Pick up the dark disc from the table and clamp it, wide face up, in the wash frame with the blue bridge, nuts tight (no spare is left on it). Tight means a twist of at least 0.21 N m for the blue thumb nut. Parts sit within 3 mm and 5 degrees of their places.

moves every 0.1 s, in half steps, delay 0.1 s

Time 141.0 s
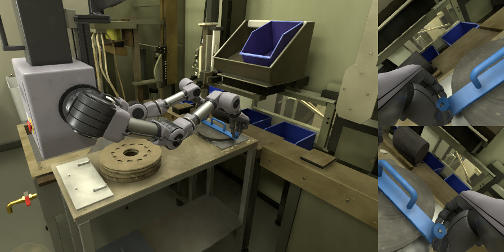C524 R557628525500600501570500571022t512528624i522564625m505564625r488541559l473538554e478600460 L519628576500600500417500444021t519472624i522435625m505436624r488459559l473462554e436598516

R503500499498528499500t507528489i499486495l500501498 L499500502500528500500t497473490i499516495r500499498l500499498
R503500499500526500500r500501498l500501498 L499500502500528500500
R503500499500524500500t509528490r500501499 L498500504500524500500
R503500497498522499500 L498500504500522500500t496473490i499514495m500513495r500499499l500499499
R502500496498520499500t511528490r500501500 L498500504500518500500
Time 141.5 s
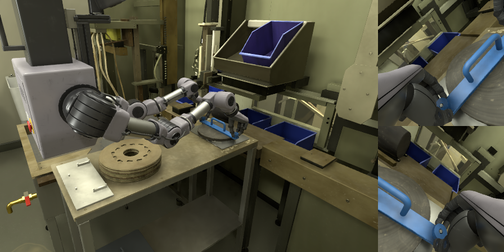C524 R557628526500600500585500553021t510528623i522563625m505564624r488542556l472540551e476599462 L519628576500600500406500465020t520471624i522437625m505436624r488458556l473461552e435597520

R500500500500514500500 L497500505500514500500t494473490l500499499
R498500504500508500500i499485495m500491497 L497500505500510500500
R498500504500504500500 Lt492473489
hold
Rt510529489
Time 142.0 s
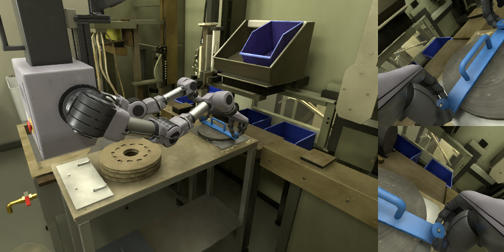C524 R557628525500600500589500545020t512528624i522565625m505561624r488543556l472540551e476599463 L519628576500600500404500472020t520471624i522437625m505436625r488457556l472460551e435596521

hold
Rt505515496i499492498m500496498 Lt497487496i500505498m500508497
Rt499500500i500499500m500501500 Lt504502500i500497501m500502499
Rt499499500i500500499m500501500 Li500496501m500501499
Ri500501500m500501500 Lt502502500
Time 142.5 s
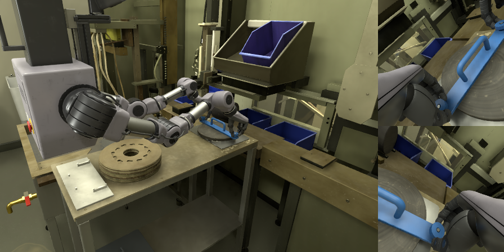C524 R557628525500600500589500545022t512526624i522566625m505561624r488543556l472540551e476599463 L520628575500600500404500473021t519471623i522438625m505433626r488457556l472460551e435596521

Rt500500499i500501500m500502500 Lt500501500i500499500m500501499
Ri500501500m500502500 Lt500501501i500499500m500500499
Rt501496500i500504500m500506500 Lt500505501i500495500m500496500r500500501
Rt502495501i500505500m500509501r500498504l500499504 Lt497506501i501494500m500495500r500502505l500501504
Rt503496501m500507501r500497507l501498505 Lt496504500i501494500r500503506
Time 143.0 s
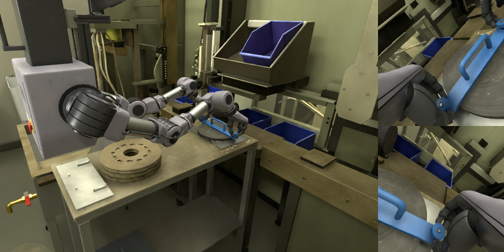C524 R557628525500600500589500545030t512523624i522569625m505566624r488543556l472540551e476599463 L519628577500600500404500473029t520476624i522432625m505431625r488457556l472460551e435596522

Rt502500500r500497507l501498506 Lt496501500i500498500m500499500r500502507l500501505
Rt501501500r500499505l500499504 Lr500501505l500501504
Rr500500503l500500503 Lr500500504l500501504
Rr500500502 Lt499500500
hold
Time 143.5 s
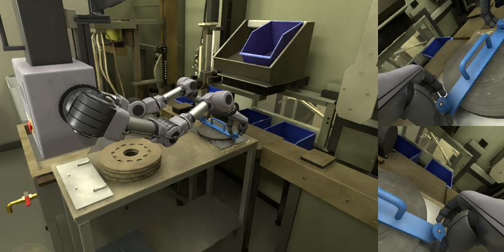C524 R557628525500600500589500545035t515521624i523571625m505572625r489540565l473538559e476599463 L519628577500600500404500473035t516478624i523428625m505428625r489460566l473462559e435596521

Ll500500501
R500492500t500496500i500504500m500504500 L500490500t500504500i500496500m500496500
R500476500t500493500i501508500m500508500 L500476500t500507500i501493500m500493500
R502460496500496500500t500490500i501510500m500510500 L497462503500498500500t500510500i501490500m500490500
R504454486500490500500t500490500i501510500m500510500 L486454507500494500500t500511500i501490500m500489500
R509450471500482500500 L474452514500490500500
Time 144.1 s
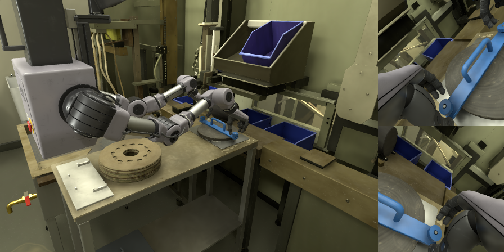C524 R557623525500600500588500547052t515513624i524581625m505581625r489540566l473538559e477597463 L518623577500600500404500472051t515486624i524420625m505420625r489460566l473462560e435595522

R512448459500474500500 L462448520500484500500
R515446454500470500500 L458446525500482500500m500499500
R516444452499468502500 L455444526499482502500
R516448457499470502500 L458450525499484502500
R513460466500476500500 L469460519500486500500
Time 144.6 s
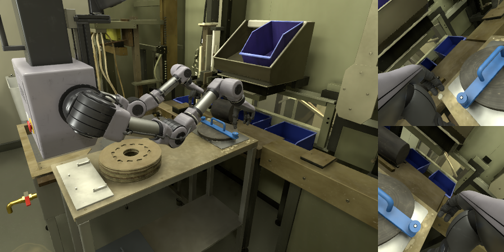C524 R561609514500600500574500567062t515508624i524585625m505585625r489540566l473538559e485597457 L508608582500600500409500458063t515492624i524415625m505414625r489460566l473462560e433596525

R508474477500486500500 L479476512
L489488506499496502500
R501498498499498502500
hold
R500500500500500500500
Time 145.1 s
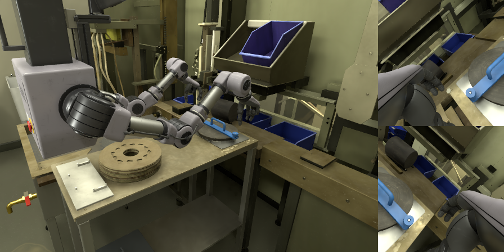C524 R562604510500600500567500574062t515508624i524585625m505585625r489540566l473538559e488596455 L504604585500600500412500453063t515492624i524415625m505414625r489460566l473462560e433596526

hold
hold
hold
hold
hold
